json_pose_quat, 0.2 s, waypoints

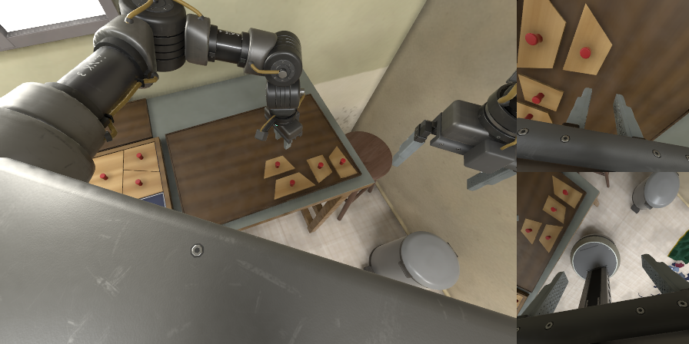R 370 -210 327, 0 0 -100, -8 -100 0, 110. L 530 69 77, 9 -7 -99, 62 79 0, 33. Base. Camera 111 19 668, 44 14 -89, 30 -95 0
{"right": {"position": [0.370, -0.210, 0.327], "rotation": [0.002, -0.999, 0.040, 0.000], "gripper": 0.110}, "left": {"position": [0.530, 0.069, 0.077], "rotation": [0.057, 0.327, 0.943, -0.020], "gripper": 0.033}, "base": [0.000, 0.000, 0.000]}

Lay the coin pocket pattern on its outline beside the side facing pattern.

{"left": {"position": [0.523, 0.014, 0.077], "rotation": [0.077, 0.326, 0.942, -0.026]}}
